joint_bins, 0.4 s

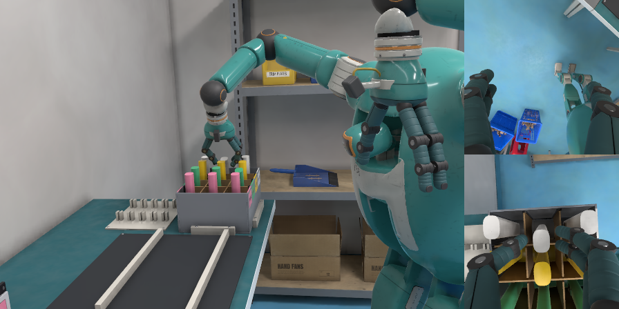R joints 118 95 -120 117 91 -88 -111, 340 -466 147, -20 -36 -91, -87 50 0, 38, tips 0 -28 145, 12 27 146, -12 27 147. L joints 90 99 -52 115 -66 104 -47, 359 357 316, 0 0 -100, 0 -100 0, 126, tips 0 75 145, 12 -74 147, -12 -74 147. Torso joints 468. Base. Camera 785 900 497, -32 -92 -23, -94 34 -5

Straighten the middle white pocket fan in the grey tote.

126 128 127 128 127 130 128 59 128 135 128 128 122 129 128 120 128 128 128 128 128 128 128 128 255 128 128 128 128 128 128 128 128 128 128 128 128 128
